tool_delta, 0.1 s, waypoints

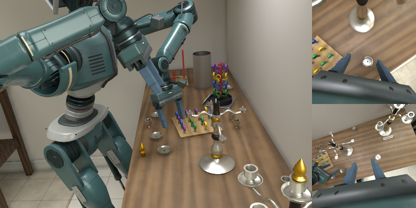R -21 256 676, 43 90 -4, -11 0 -99, 42. L 16 504 953, 18 96 -20, -77 1 -64, 76. Base. Camera 1439, -4 41 91, 100 10 0

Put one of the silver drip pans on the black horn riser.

R500500500500500500500 L474519537500501499500 B500500500
